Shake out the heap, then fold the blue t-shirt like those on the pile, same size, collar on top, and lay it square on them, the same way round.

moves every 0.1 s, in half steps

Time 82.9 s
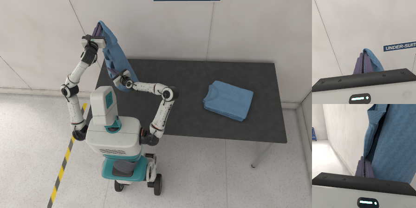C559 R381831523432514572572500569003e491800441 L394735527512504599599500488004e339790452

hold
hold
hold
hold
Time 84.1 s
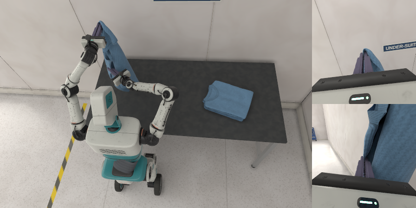C559 R381831523432514572572500569003e491800441 L394735527512504599599500488004e339790452

hold
hold
hold
hold
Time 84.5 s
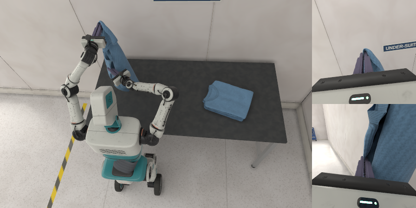C559 R381831523432514572572500569003e491800441 L394735527512504599599500488004e339790452

hold
hold
hold
hold
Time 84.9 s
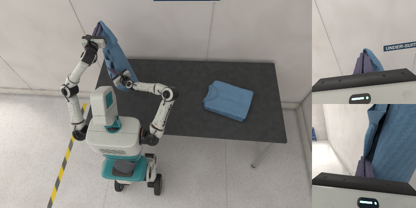C559 R381831523432514572572500569003e491800441 L394735527512504599599500488004e339790452

hold
hold
hold
hold
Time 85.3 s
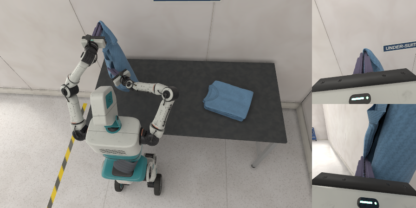C559 R381831523432514572572500569003e491800441 L394735527512504599599500488004e339790452

hold
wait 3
R504498495502500499500 L498500501499500498500
R520490472503492493500 L493506500497498488500
R538480448503484486500 L487512499493498476500
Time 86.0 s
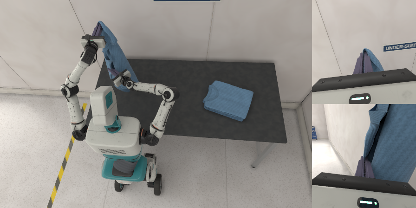C559 R383830521430515570571498571003e494800438 L393736527511505599599496489004e338790452

R546474438502480484500 L486514500493498471500
R544474444502480484500 L484514501492496469500
R544474458502480484500 L482518502490496471500
R548470471503480486500 L485520503490498471500
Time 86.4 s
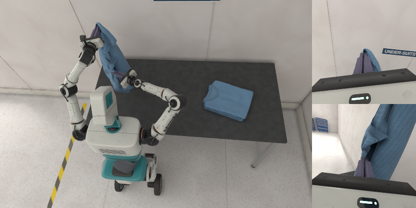C559 R393824509423522559559489580003e502796421 L390739527511508599596473492004e335792454

R549466484504490488500 L485520503490496471500
R552462495502500489500 L484520501488494472500
R553458496502504492500e500488450 L484522498488494472500
R552456499502504492500e511500462 L484526501488494472500
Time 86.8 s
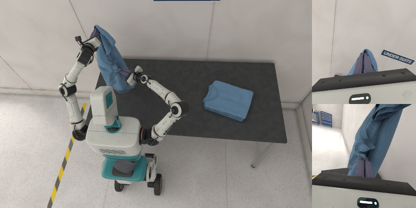C559 R405815506423527557555483582003e504793409 L386744528510514598587451498004e333793455

R555454504502504492500e517508475 L485528503488494472500
R554452505502504492500e522514486 L485528503488494472500
R553452503502504492500e522516493 L484526501489494473500
R552452506503506493500e517514493 L484526501489494473500
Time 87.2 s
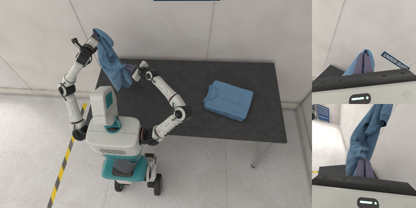C559 R417805507426531560556478580003e509796405 L383750528509521597575434507004e330795458

R549452506503504493500e513512498 L486526500488494472500
R547456505502504492500e512512504 L486526500488494472500
R542460506502504492500e510510508 L487522502488494472500
R540462507503504491500e504504507 L487520502488494472500
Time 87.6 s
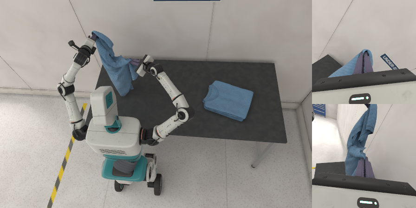C559 R428795508430535563557473578003e511799406 L380755528510527596558420516004e328797460

R539466508507506481500e495496503 L487516502490494478500
R538470506508508473500e485488503 L486516500493494486500
R538472506509510470500e481484503 L486516500492494488500
R536472507509510467500e480484506 L486514500492494488500
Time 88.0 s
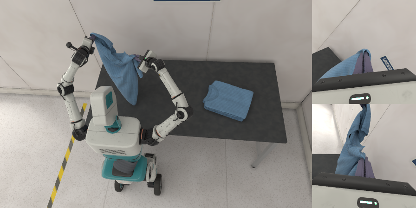C559 R437788509441543569555459573003e509797407 L377759529510532594546414524004e326799461

R537472509508510468500e478484510 L487514502494494487500
R537472509508510468500e478484510 L487514502494494487500
R537474509509510467500e478484510 L486514500493494486500
R536474507509510467500e478486510 L487514499493494486500
